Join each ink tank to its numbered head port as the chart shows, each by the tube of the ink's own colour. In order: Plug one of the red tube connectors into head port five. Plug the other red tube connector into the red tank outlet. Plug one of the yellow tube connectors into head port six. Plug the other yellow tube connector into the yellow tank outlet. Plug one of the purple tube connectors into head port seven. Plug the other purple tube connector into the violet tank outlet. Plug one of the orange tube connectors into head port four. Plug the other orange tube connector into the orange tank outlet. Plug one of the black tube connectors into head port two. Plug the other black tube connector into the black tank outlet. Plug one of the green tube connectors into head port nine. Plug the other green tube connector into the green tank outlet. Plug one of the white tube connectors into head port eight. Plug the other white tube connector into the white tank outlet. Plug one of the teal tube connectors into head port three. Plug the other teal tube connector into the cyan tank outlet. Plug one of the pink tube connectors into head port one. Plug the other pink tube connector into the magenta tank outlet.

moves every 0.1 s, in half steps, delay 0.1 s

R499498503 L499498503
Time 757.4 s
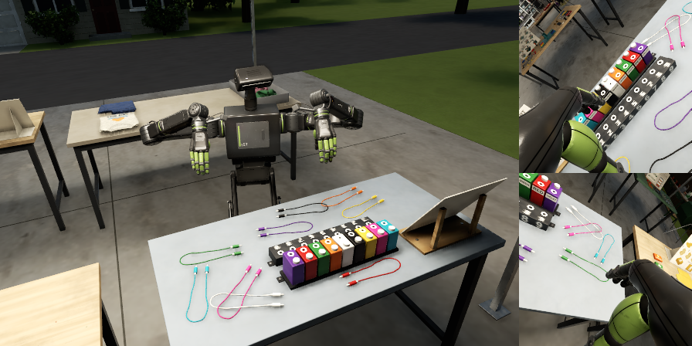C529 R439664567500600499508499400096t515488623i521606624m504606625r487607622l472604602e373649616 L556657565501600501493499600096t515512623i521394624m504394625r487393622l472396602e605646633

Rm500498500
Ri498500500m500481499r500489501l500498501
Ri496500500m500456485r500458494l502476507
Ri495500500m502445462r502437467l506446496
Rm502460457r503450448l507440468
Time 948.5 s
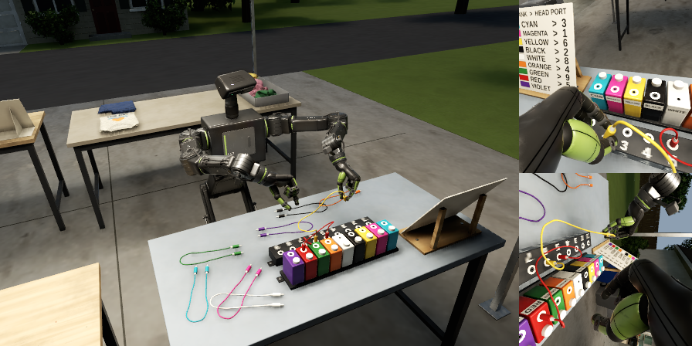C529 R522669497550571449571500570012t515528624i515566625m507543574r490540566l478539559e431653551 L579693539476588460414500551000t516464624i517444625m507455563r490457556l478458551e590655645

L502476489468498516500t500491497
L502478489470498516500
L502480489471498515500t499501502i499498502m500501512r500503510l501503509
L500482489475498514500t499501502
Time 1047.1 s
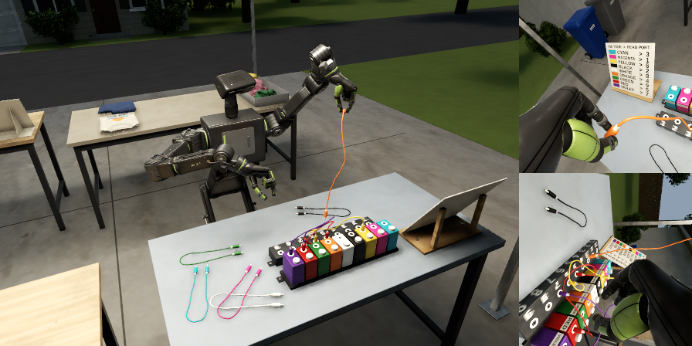C529 R503674521540571442583500556012t515527624i515567625m506543574r490540566l478539559e396659551 L579614572498600491402500521001t515465625i516442626m507455564r490457557l479458552e563605647

hold
hold
hold
hold
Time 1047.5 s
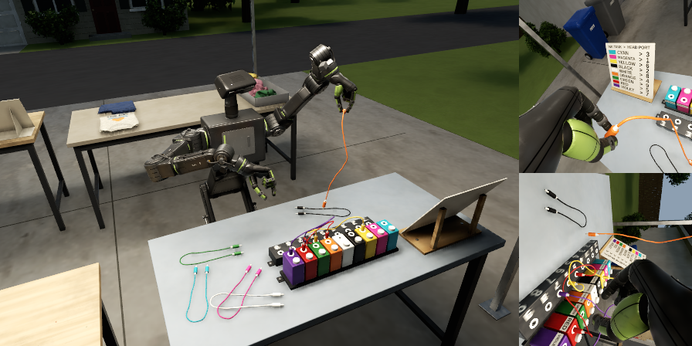C529 R503674521540571442583500556012t515527624i515567625m506543574r490540566l478539559e396659551 L579614572498600491402500521001t515465625i516442626m507455564r490457557l479458552e563606648

hold
hold
hold
hold
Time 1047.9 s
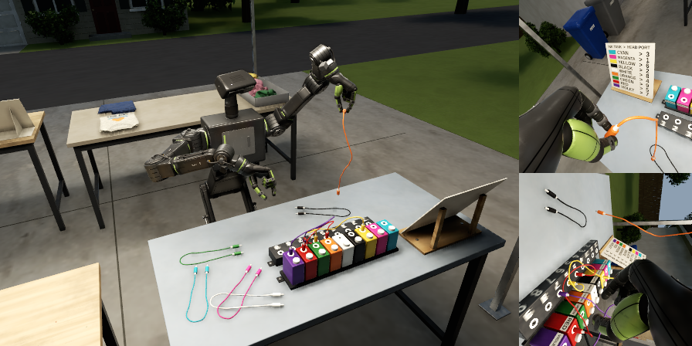C529 R503674521540571442583500556012t515527624i515567625m506543574r490540566l478539559e395659551 L579614572498600491402500521001t515465625i516442626m507455564r490457557l479458552e563606647

hold
hold
hold
hold
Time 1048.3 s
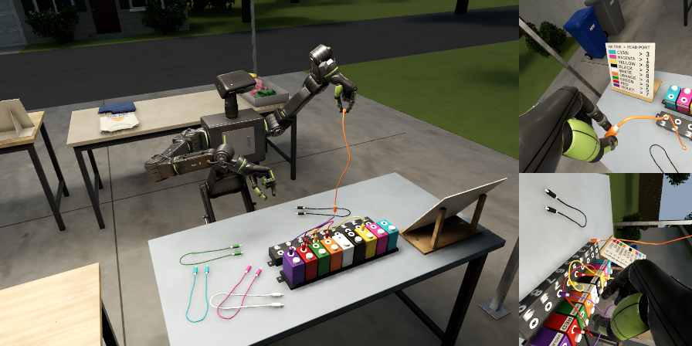C529 R503674521540571442583500556012t515527624i515567625m506543574r490540566l478539559e395659551 L579614572498600491402500521001t515465625i516442626m507455564r490457557l479458552e563606647

hold
hold
hold
hold
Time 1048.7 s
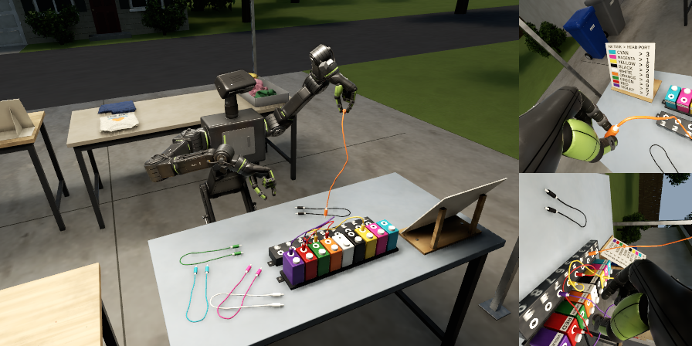C529 R503674521540571442583500556012t515527624i515567625m506543574r490540566l478539559e395659551 L579614572498600491402500521001t515465625i516442626m507455564r490457557l479458552e563606647

hold
hold
hold
hold
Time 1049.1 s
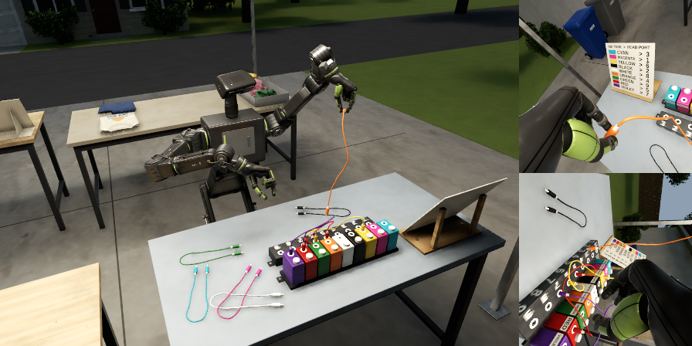C529 R503674521540571442583500556012t515527624i515567625m506543574r490540566l478539559e395659551 L579614572498600491402500521001t515465625i516442626m507455564r490457557l479458552e563606647

hold
hold
hold
hold
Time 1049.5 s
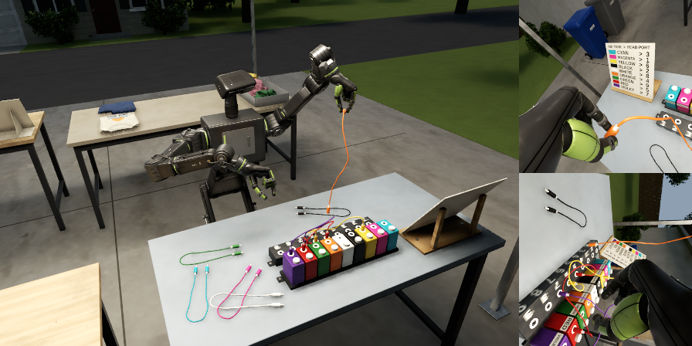C529 R503674521540571442583500556012t515527624i515567625m506543574r490540566l478539559e395659551 L579614572498600491402500521001t515465625i516442626m507455564r490457557l479458552e563606647

hold
hold
hold
hold
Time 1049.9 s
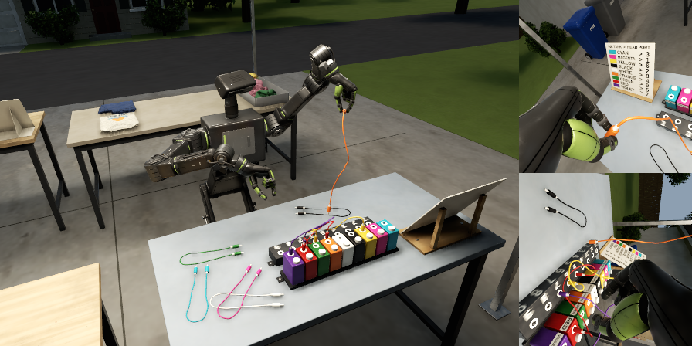C529 R503674521540571442583500556012t515527624i515567625m506543574r490540566l478539559e395659551 L579614572498600491402500521001t515465625i516442626m507455564r490457557l479458552e563606647

hold
hold
hold
hold
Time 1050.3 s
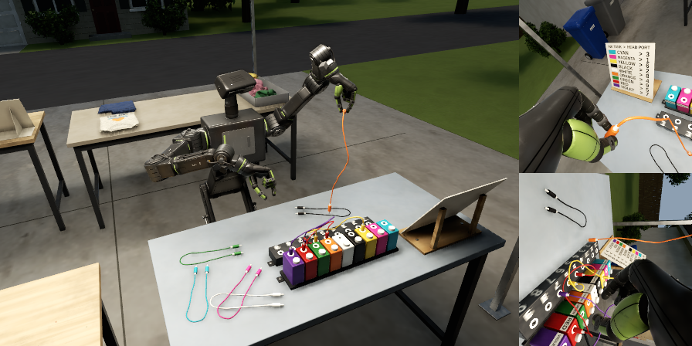C529 R503674521540571442583500556012t515527624i515567625m506543574r490540566l478539559e395659551 L579614572498600491402500521001t515465625i516442626m507455564r490457557l479458552e563606647

hold
hold
hold
hold
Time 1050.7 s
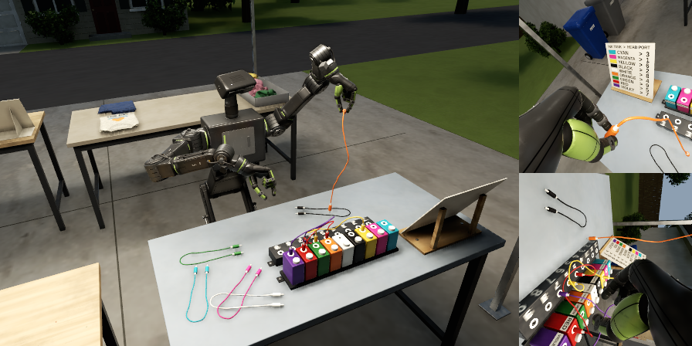C529 R503674521540571442583500556012t515527624i515567625m506543574r490540566l478539559e395659551 L579614572498600491402500521001t515465625i516442626m507455564r490457557l479458552e563606647

hold
Lt500491497i501507498r500501501
hold
hold
